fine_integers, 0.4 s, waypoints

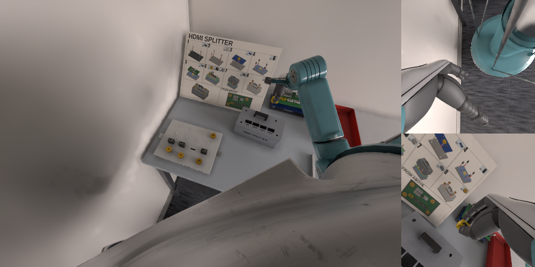R 392 -510 1009, 0 0 -100, 71 -71 0, 11, tips 15 33 124, 21 59 125, 4 60 125. L -22 256 644, -71 0 -70, -70 3 71, 96, tips 15 12 123, 21 -106 124, 4 -106 125. Base. Head -26 57. Camera 94 -30 1480, 49 -23 -84, -43 -90 0
39220,-51023,100944,-29008,-12056,60,1113,1529,3345,12419,2065,5937,12541,369,5979,12511,-2237,25648,64411,17279,-17754,-7185,9600,1513,1197,12310,2121,-10568,12423,408,-10622,12529,0,0,0,-4453,10012

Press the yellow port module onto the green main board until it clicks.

41425,-60772,98922,-29070,-12065,46,0,1625,4678,11978,2043,4927,12158,400,5578,12342,-2237,25651,64412,17279,-17755,-7190,9600,1512,1196,12310,2121,-10564,12425,408,-10618,12530,-12,13,0,-4427,10012
